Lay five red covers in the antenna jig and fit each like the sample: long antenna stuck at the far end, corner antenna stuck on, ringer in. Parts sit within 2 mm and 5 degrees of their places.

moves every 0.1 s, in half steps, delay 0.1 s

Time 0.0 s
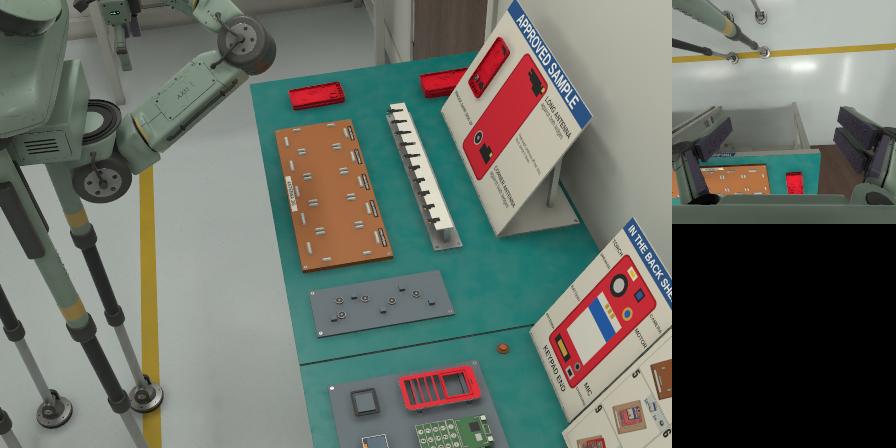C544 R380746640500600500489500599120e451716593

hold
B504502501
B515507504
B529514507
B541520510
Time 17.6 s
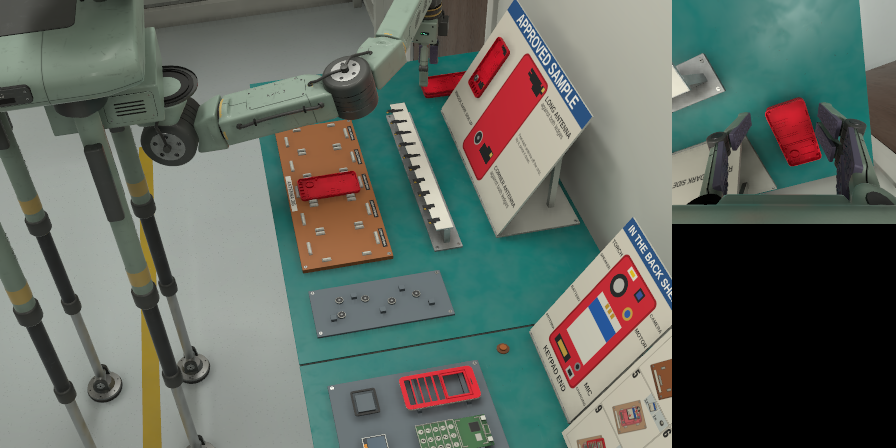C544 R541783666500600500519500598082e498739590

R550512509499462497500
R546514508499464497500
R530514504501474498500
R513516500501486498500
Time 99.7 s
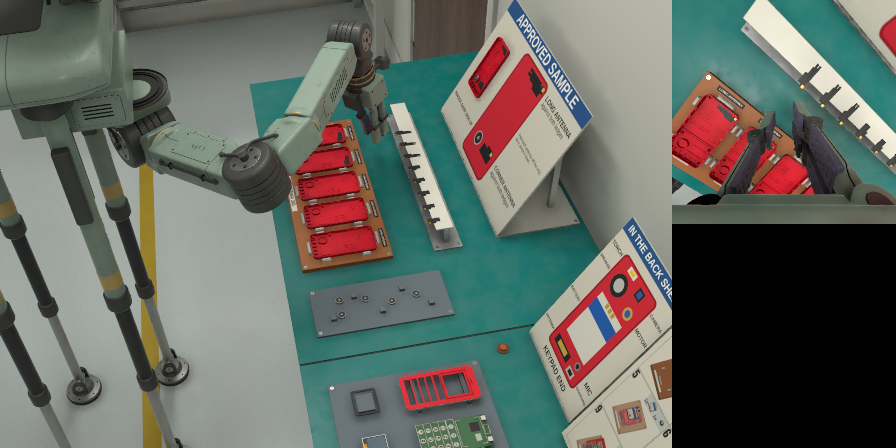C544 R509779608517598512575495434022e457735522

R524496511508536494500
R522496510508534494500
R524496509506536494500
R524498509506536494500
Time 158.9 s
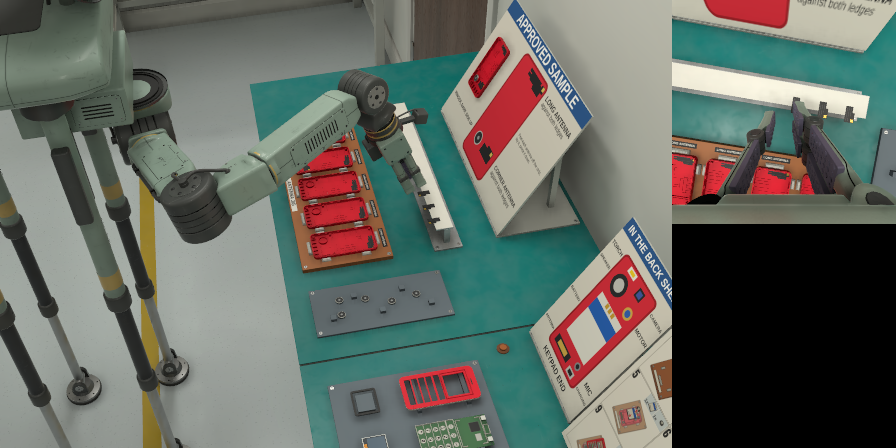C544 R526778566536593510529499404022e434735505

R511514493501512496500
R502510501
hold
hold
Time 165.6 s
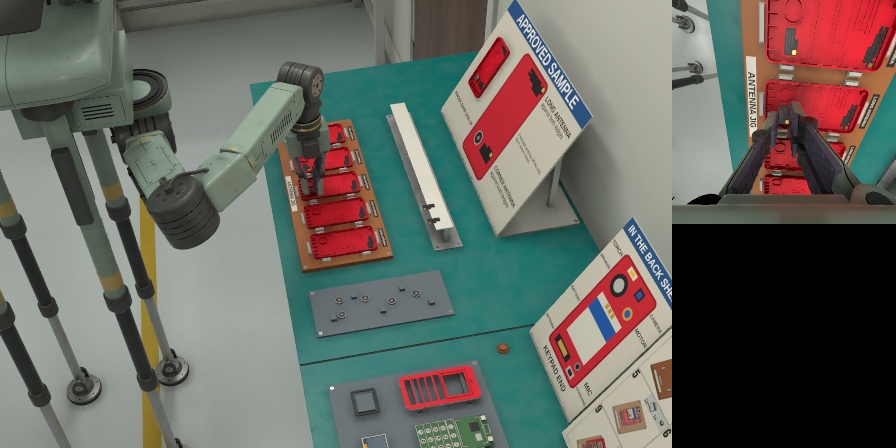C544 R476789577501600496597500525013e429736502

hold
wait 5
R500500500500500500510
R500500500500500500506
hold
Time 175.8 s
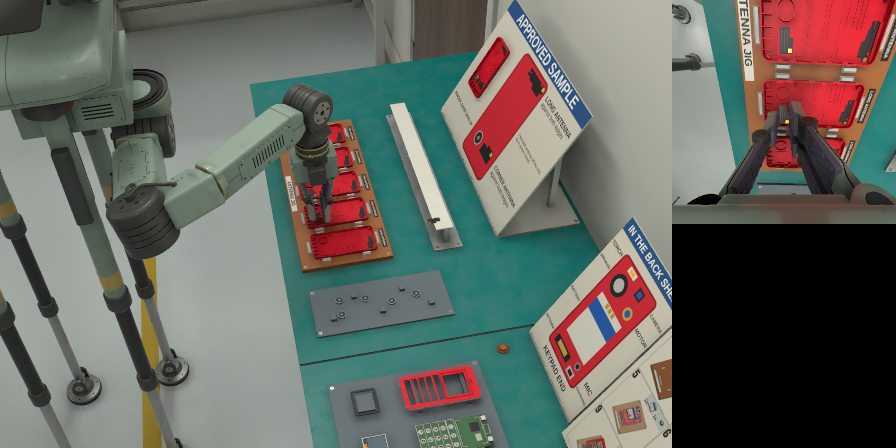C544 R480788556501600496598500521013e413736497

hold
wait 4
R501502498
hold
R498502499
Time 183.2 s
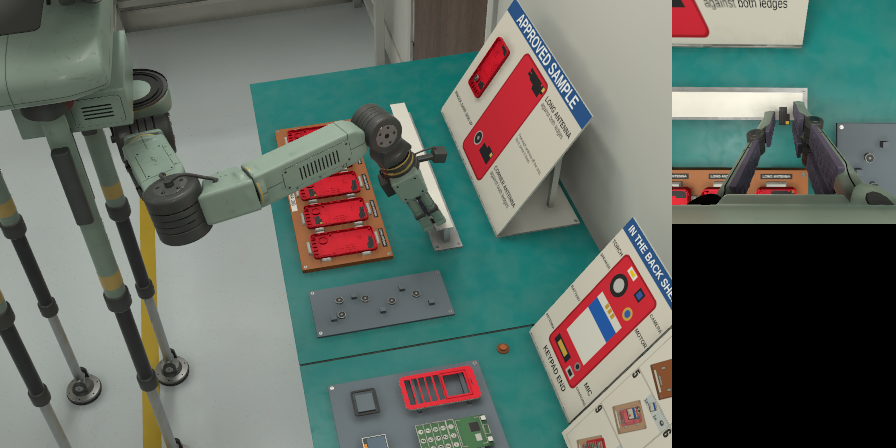C544 R533782544540591507517500401022e427734502

hold
hold
R500504500500500500486
hold
hold
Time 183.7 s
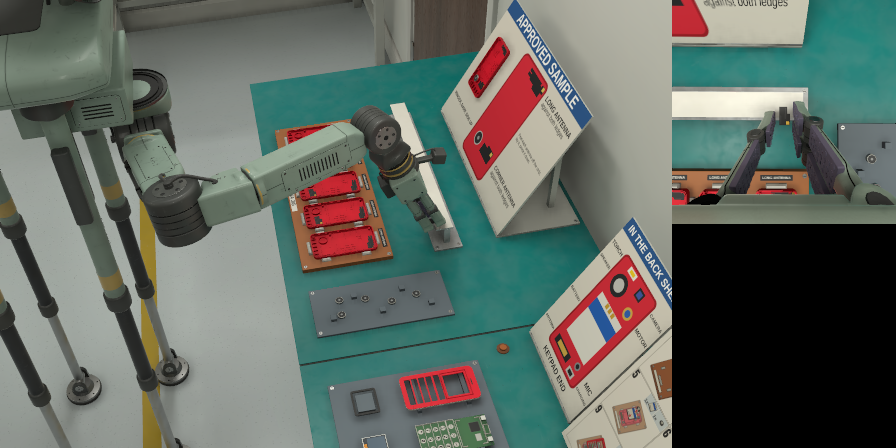C544 R533783544541591507517500402022e427734502

hold
R500504500
hold
hold
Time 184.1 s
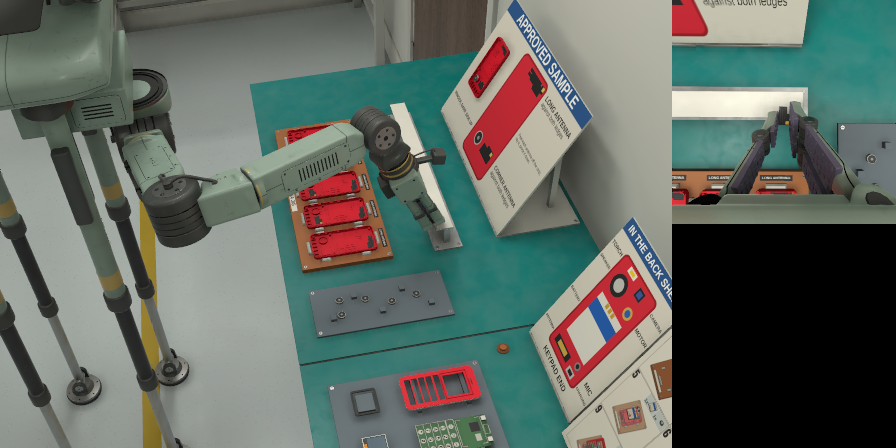C544 R533783544541591507517500402013e427734502

hold
R498490499499494502500
R492478499499488504500
R478474496499478508500
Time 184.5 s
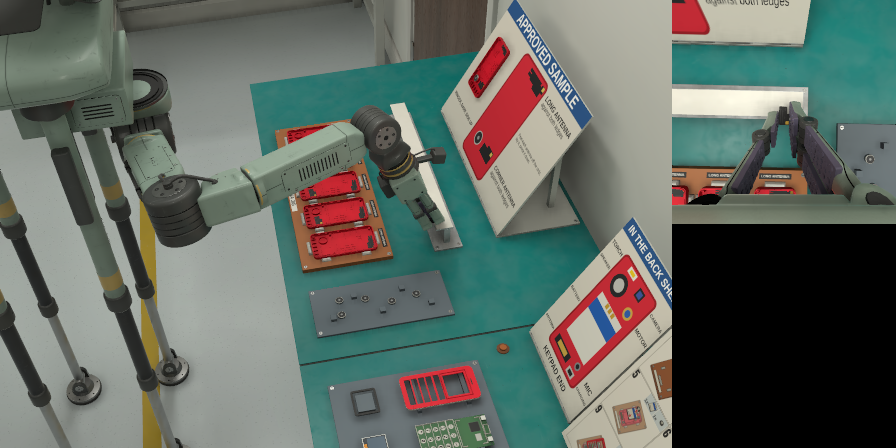C544 R533782544540591508520500402013e427734502

R465484496499468510500
R460494494496464511500
R458498493494462511500
R458498493494462511500
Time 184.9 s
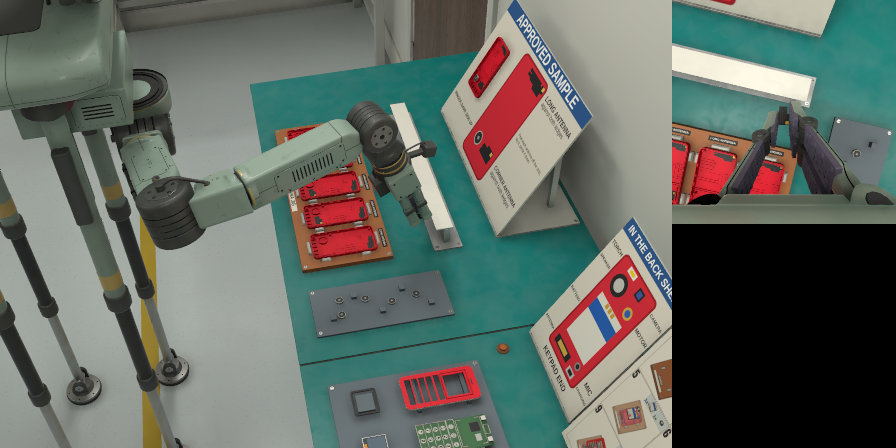C544 R526779543531594514542499409013e424734501

R456500493494462511500
R458502493494462511500
R456502493494462511500
R456504493492462510500
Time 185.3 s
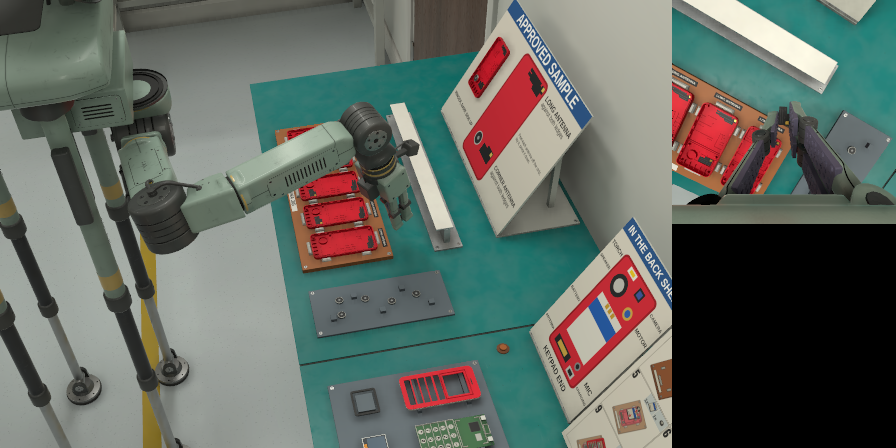C544 R517779542522596516563499422013e421735500

R458504493490462509500
R458504493491462507500
R458504492491462507500
R456506493491462507500
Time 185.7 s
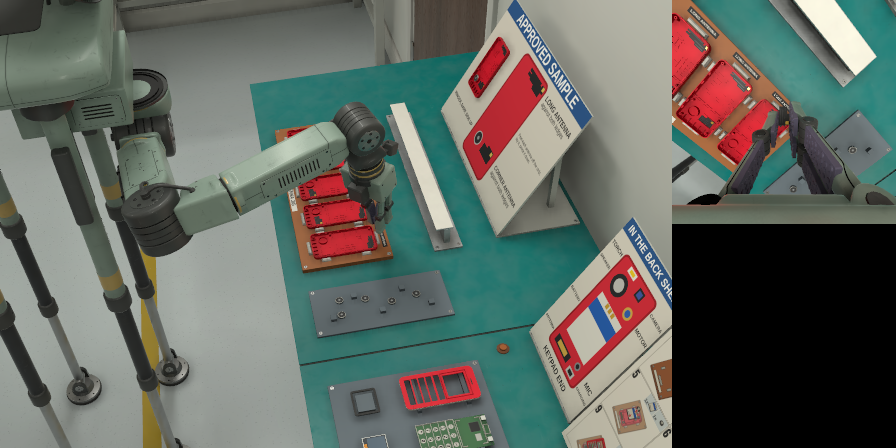C544 R507780540510598515584499445013e419736499

R458506493489462507500
R458506492490462505500
R458506492490462505500
R458508493488462504500
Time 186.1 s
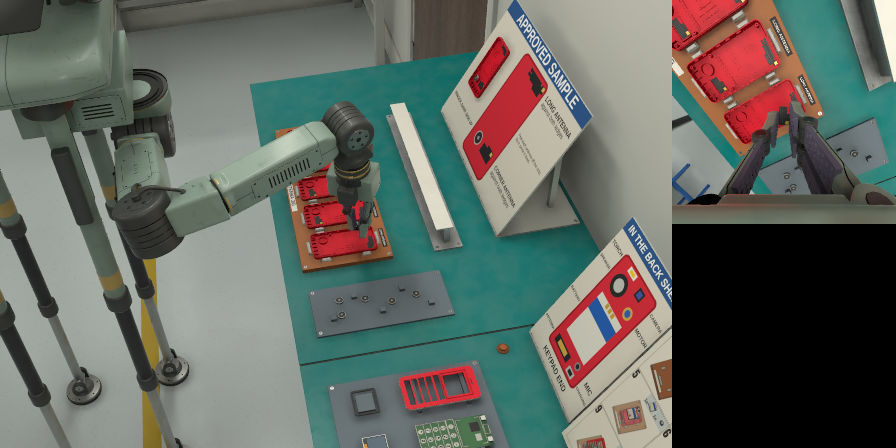C544 R498781538503600509596499471013e415736498

R458510492489462502500
R460510492489462502500
R460512492489464502500
R462516493489464500500
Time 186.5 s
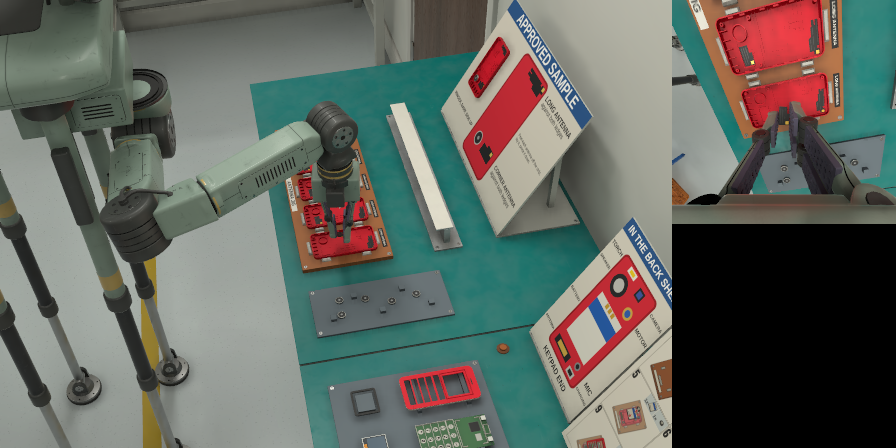C544 R489783537500600501600500499013e410737497

R466520494490464499500
R479524495492472499500
R490522499496484501500
R498514499
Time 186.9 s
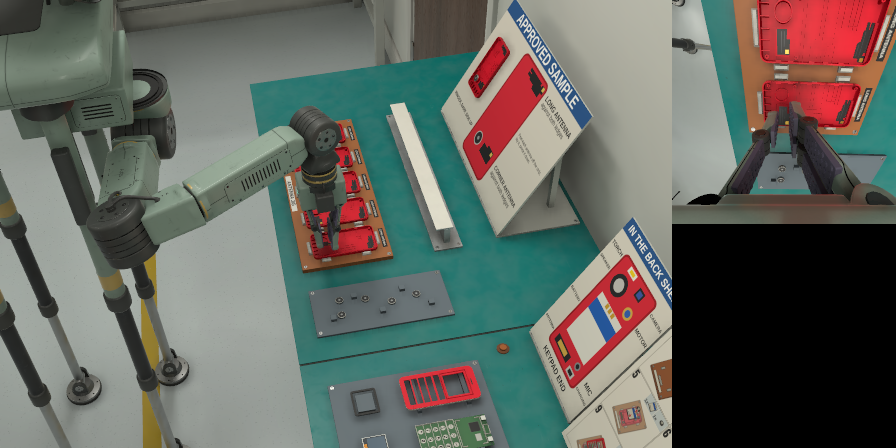C544 R483787536502600494598500521013e405739495

hold
hold
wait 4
R500502500500498500500
R500504500
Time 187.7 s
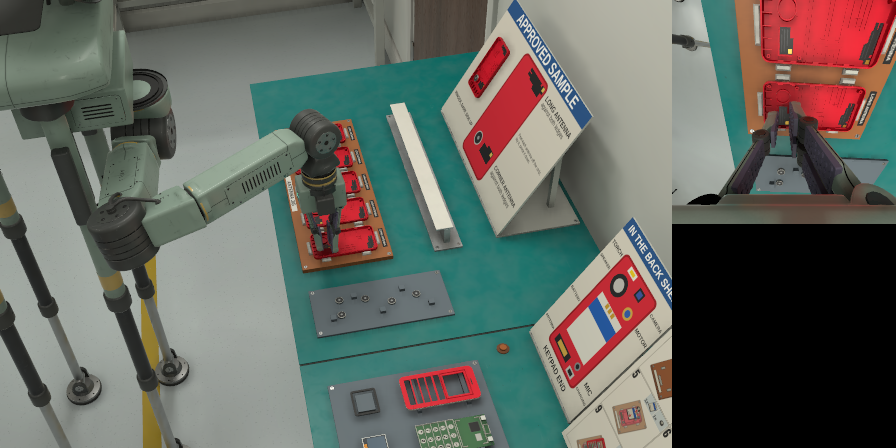C544 R483788536501600494597500523013e404740495

R498504499
R496502499
hold
hold
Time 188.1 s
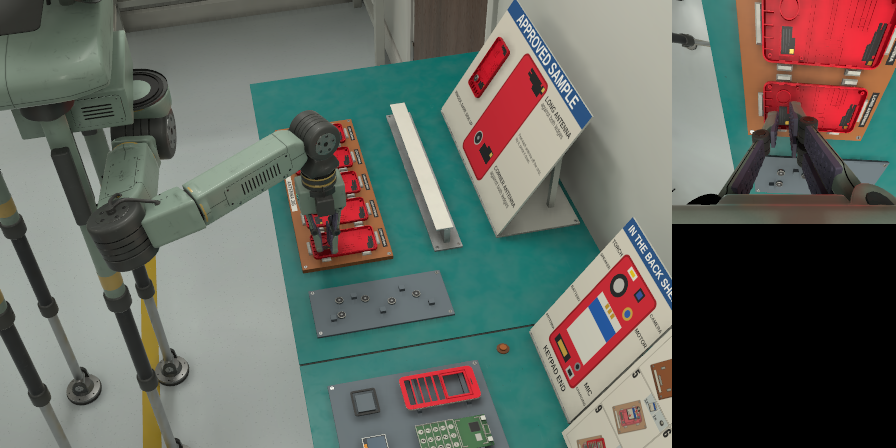C544 R483789536501600494597500523013e404740495

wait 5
R500500500500500500510
R500500500500500500506
hold
hold
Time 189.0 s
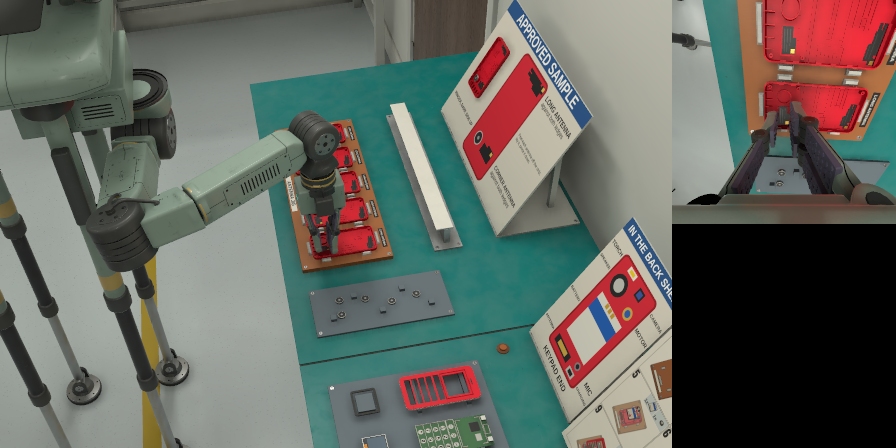C544 R483789536501600494597500523014e404740495

hold
hold
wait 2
R507496505505496493500
R513492507510492489500
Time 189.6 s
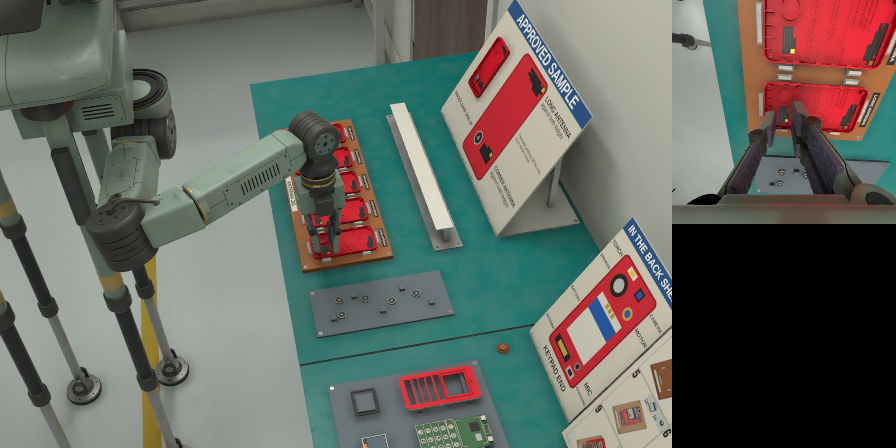C544 R483789536501600494597500523019e404740495

R515496505513492488500
R515502505511492487500
R511508506507494492500
R503510503503498497500
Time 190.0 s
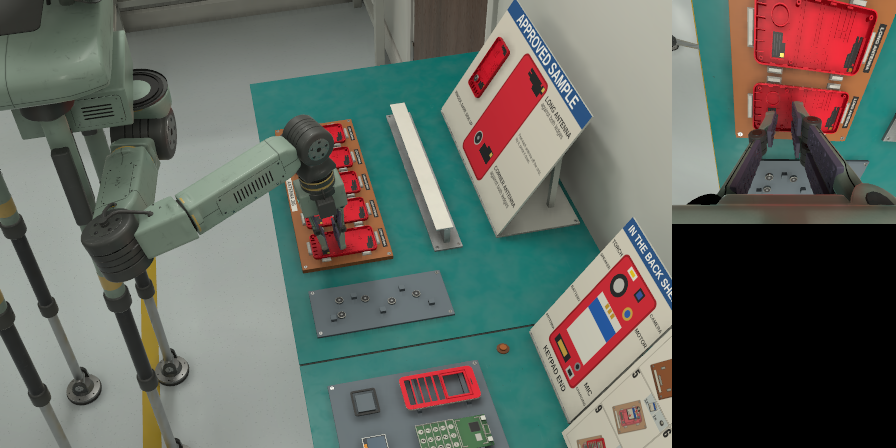C544 R486789537511599503595489529019e401745494

R500510500
R500508500
hold
R500502500
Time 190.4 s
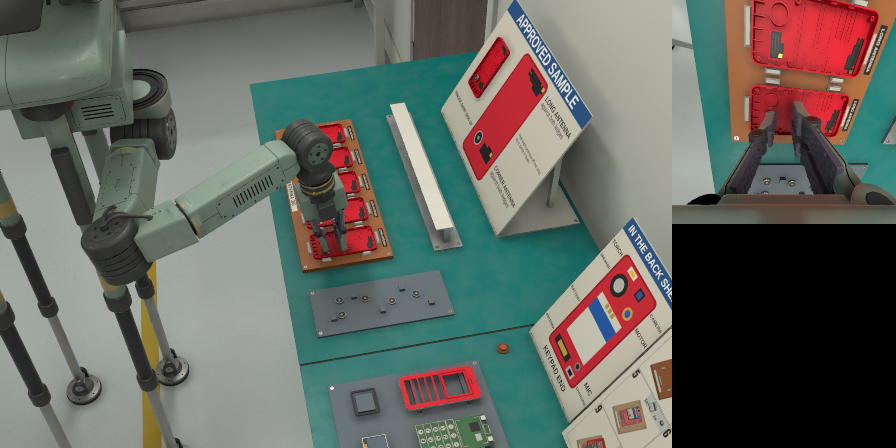C544 R486790537512599504595488529019e401747494

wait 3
R500498500
R501494498
R507484492499506502500
R516476480499510504505
R535478455499514504500
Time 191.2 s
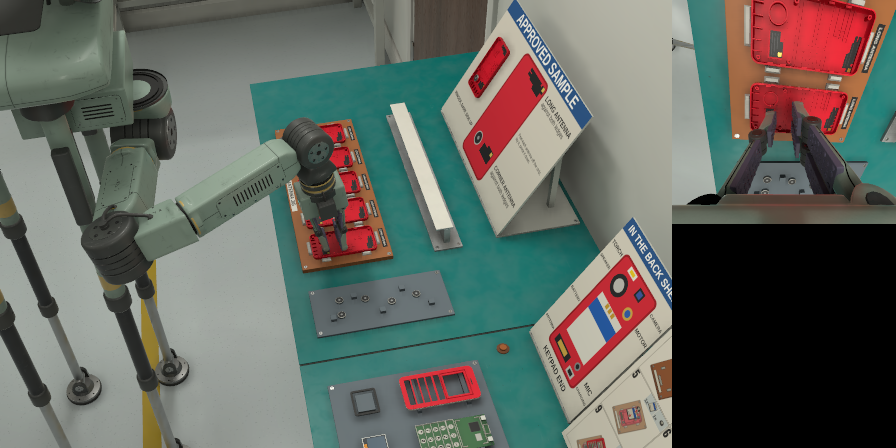C544 R487789536511599503595488528019e401746494

R555482428498518506500
R564490415497520508500
R570494410498520506500
R569500412498520506500
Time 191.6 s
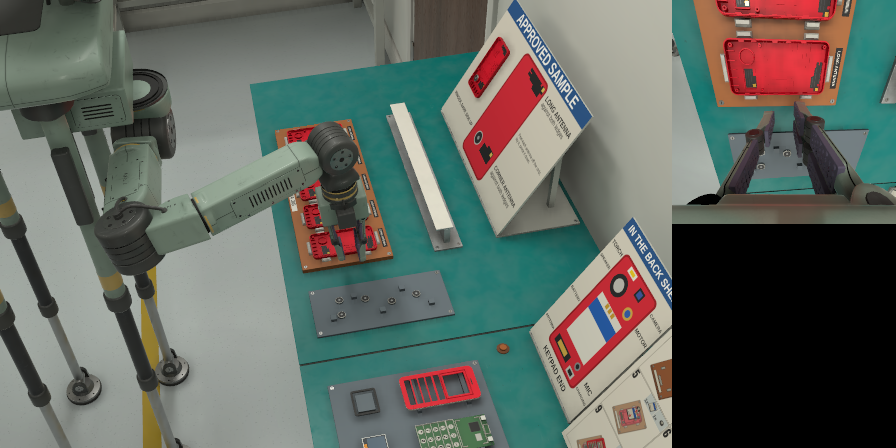C544 R495785526508600502598492518024e408742495

R569504414498520506500
R555510430498520506500
R540514448498518506500
R521518471497512503500
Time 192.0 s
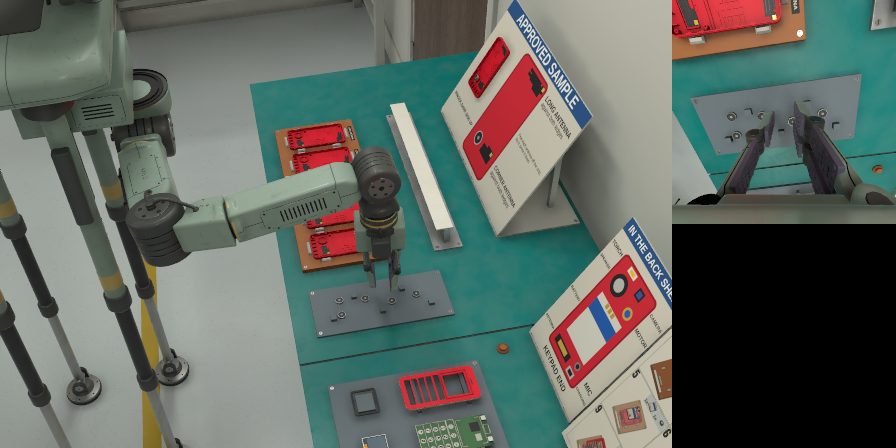C544 R509785508502600501600498503024e421741498

R508520490497506501500
hold
R502504501
hold
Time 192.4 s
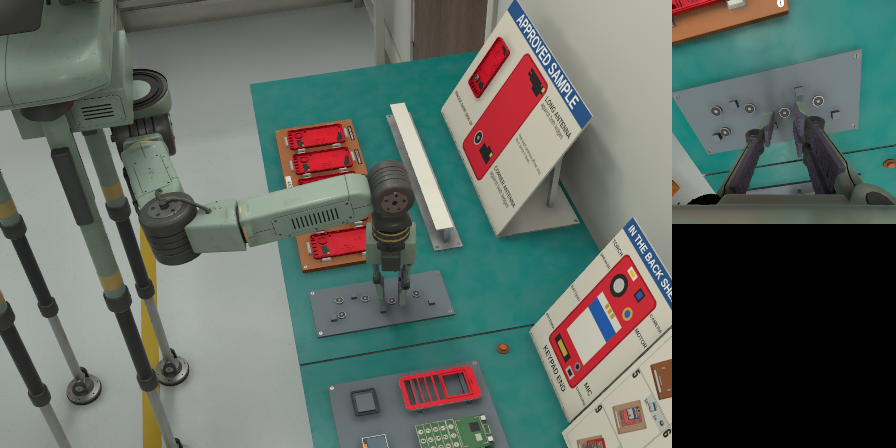C544 R513789503500600500600500496024e424742499

hold
hold
R499508502500504500500
R499514502500510500500
R500518500
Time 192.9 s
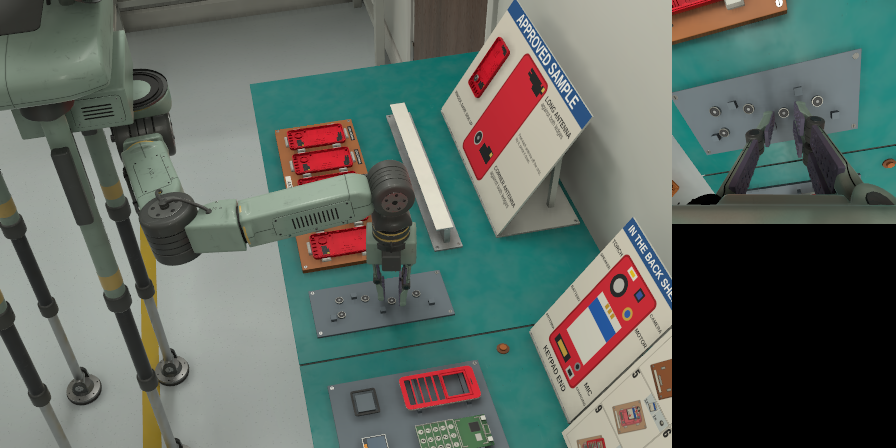C544 R513789503500600500600500495024e424742499

R501516498
R500512500
R500506500
hold
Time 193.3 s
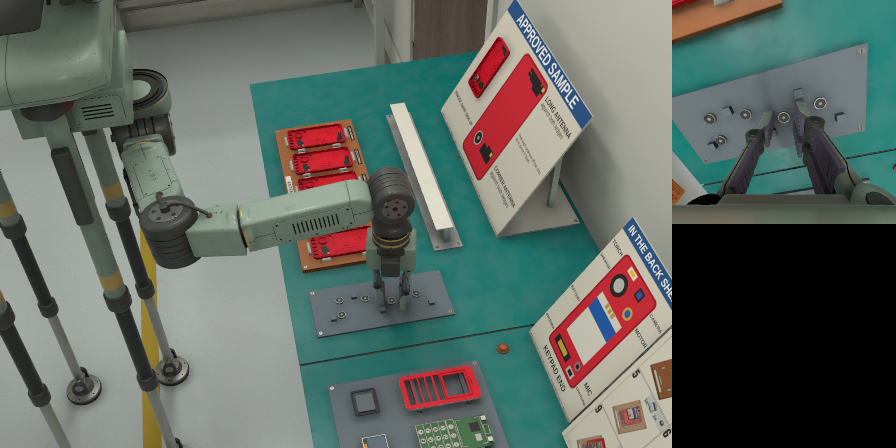C544 R513792503500600500600500491024e424743499

R500504500500500500490
R500504500500500500490
R500504500500500500490
R502502501500500500488
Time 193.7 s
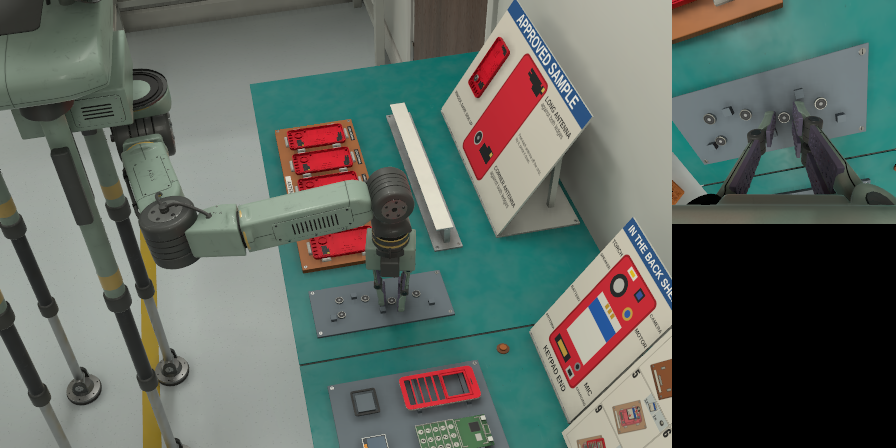C544 R513793503500600500600500491018e423743499

hold
hold
R500502500500500500495
hold
hold
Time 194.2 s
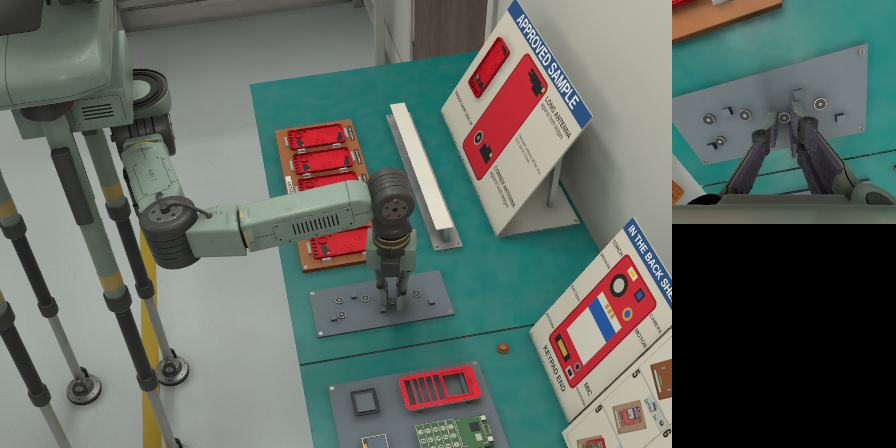C544 R513793503500600500600500491013e424744499

hold
R497488503500498500500
R492474510502496501500
R474468531503492499500
R455474554504488499500
R441480570506488500500
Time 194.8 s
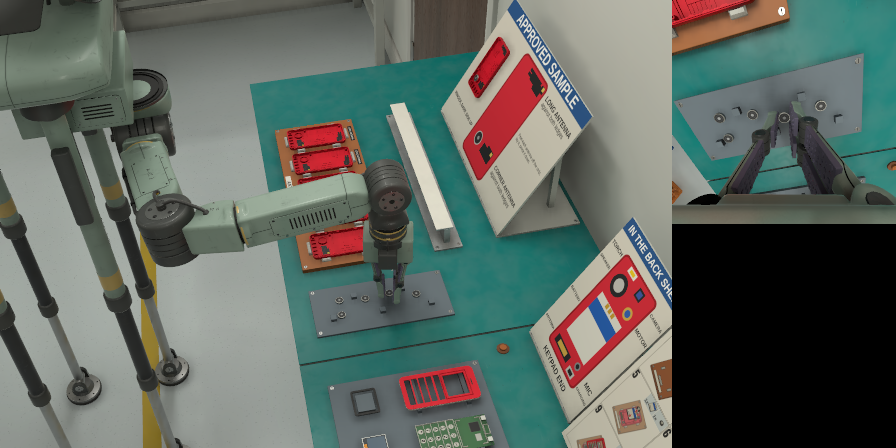C544 R511789506500600501600500494013e422742498

R435486576506488502500
R433492582506488502500
R432496584506488502500
R431500581508486503500
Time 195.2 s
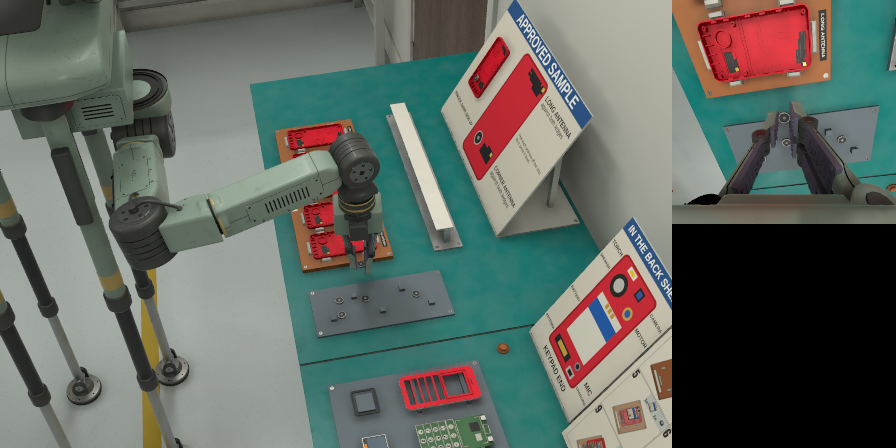C544 R498785521501600503600499503013e412741496

R434504578508486503500
R444508567508488503500
R458510551506488502500
R477514528506492502500
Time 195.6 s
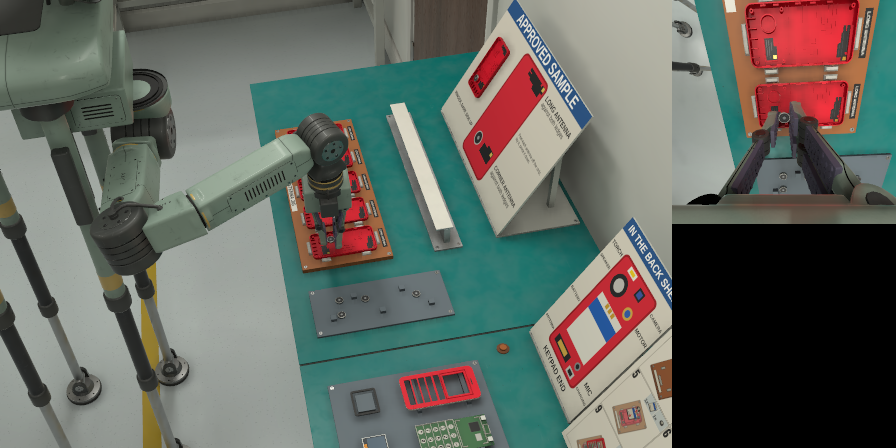C544 R484786538500600507599500513013e405742495

R492518512504496501500
R499512504502498501500
hold
R500500500
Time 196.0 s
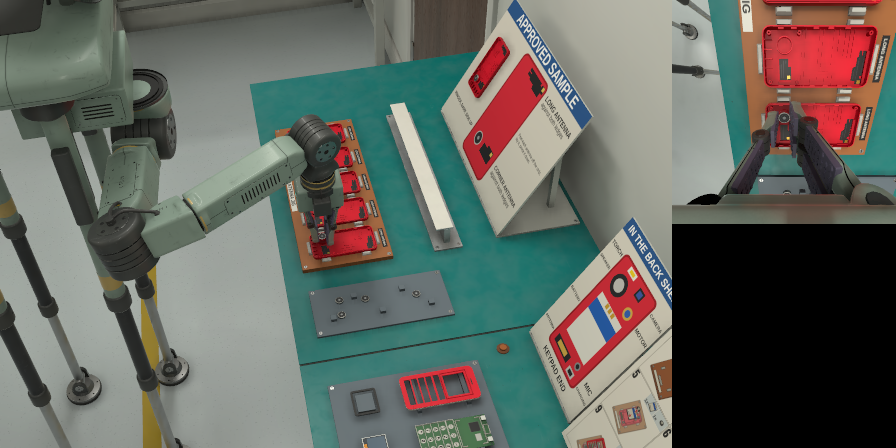C544 R481789541498600510599500517013e404745494

hold
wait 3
R501502498
R499504497
hold
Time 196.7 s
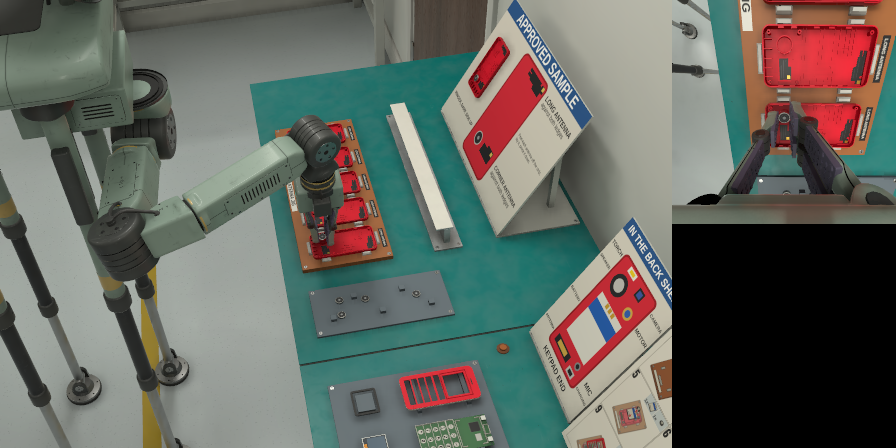C544 R481789541498600510598500517013e404745494

R500502500500500500510
R500500500500500500505
hold
hold
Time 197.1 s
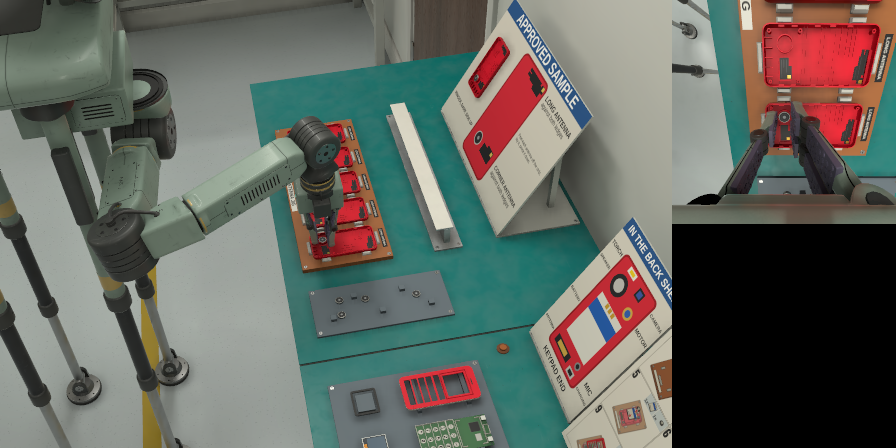C544 R481789541499600510598500517018e403745494

hold
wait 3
R509490493498494499500
R523480483498488499506
R547478464496484499500e531470509
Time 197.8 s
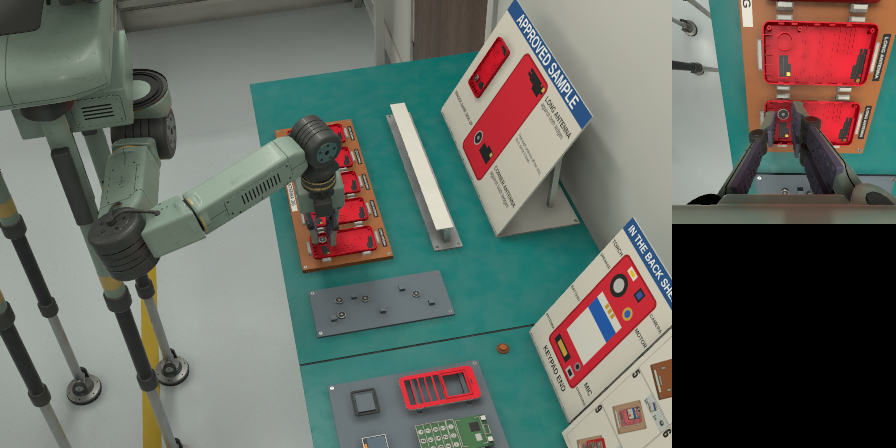C544 R482788540499600509598500520018e404745494

R570482446496482499500e542460513
R583488434494480498500e552470514
R589494430494480498500
R589498430494480498500
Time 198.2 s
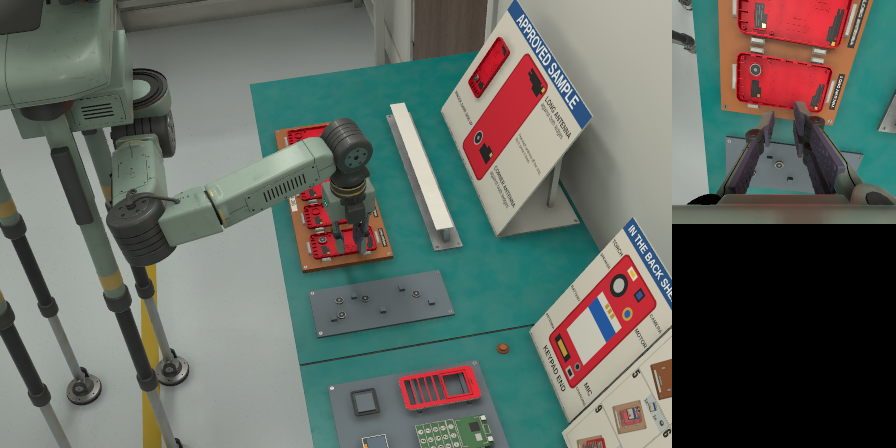C544 R497785529498600506594500533024e412739496

R591500430494478498500
R588504432495478496500
R583506434495480496500
R566512445493480495500
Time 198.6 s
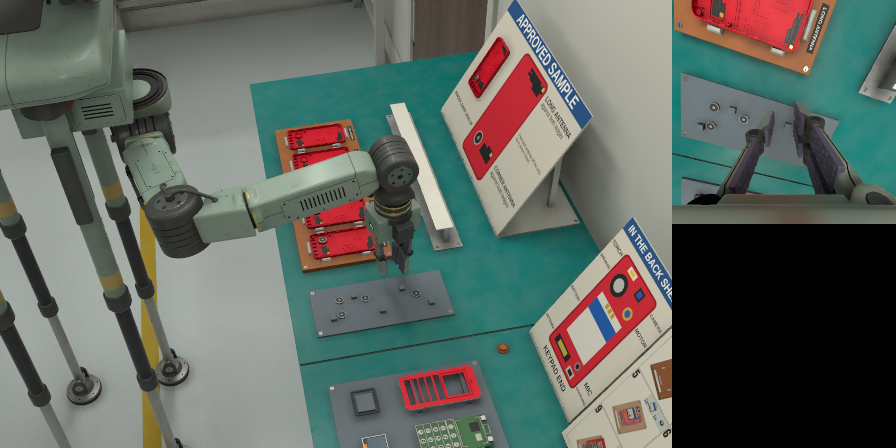C544 R514784516498600504589500546024e427739501

R548516462493480495500
R527518478495486496500
R511518493
R503512499
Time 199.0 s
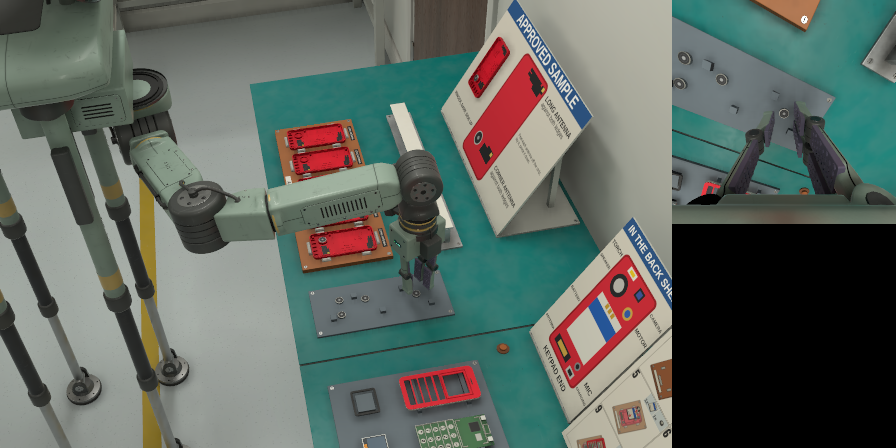C544 R524788507499600501582500557024e435741504

hold
hold
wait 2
R500508500
R498514499
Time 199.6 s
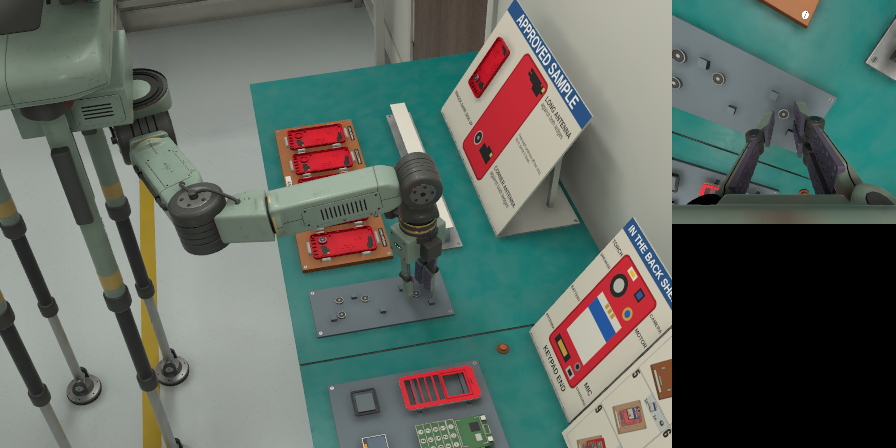C544 R525789507500600500582500557024e435741504

R498518499
R500516500
R500512500
R500506500
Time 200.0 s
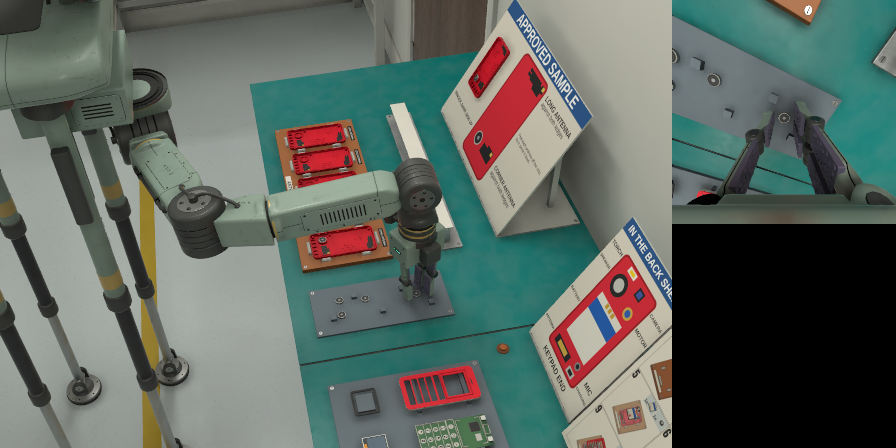C544 R524792507500600500582500557024e435743503

hold
R500502500500500500490
R500502500500500500490
R500502500500500500486
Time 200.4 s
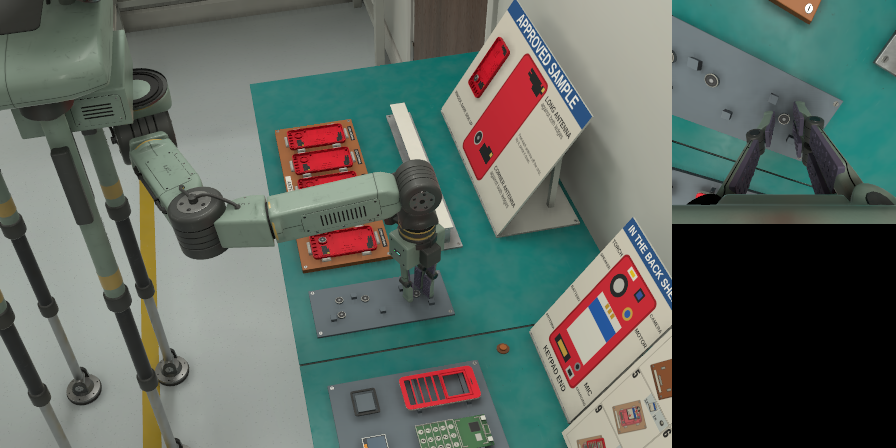C544 R524793507500600500582500557020e435743503

hold
hold
hold
R500502500500500500495
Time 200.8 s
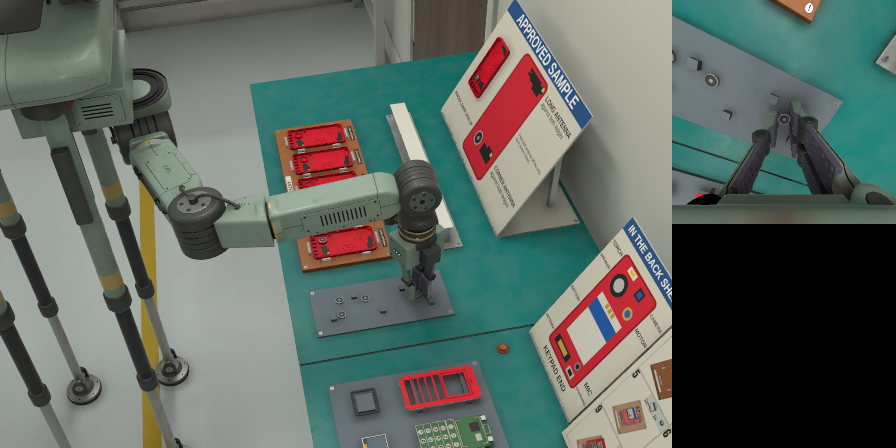C544 R524793507500600500582500557013e435743503

hold
hold
R497488503500502500500
R492476510500504500500
R475472529502510501500
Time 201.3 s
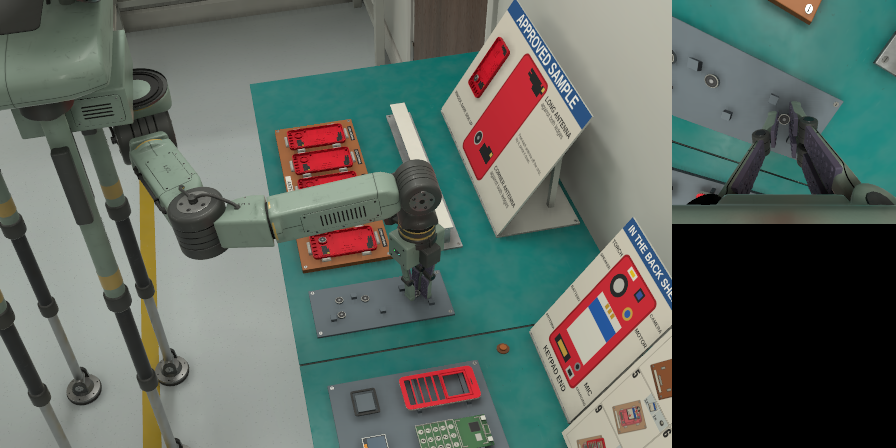C544 R524792507500600500582500557013e434743503

R456476552503514503500
R441482570503516503500
R433486580506516502500
R431490581506516502500
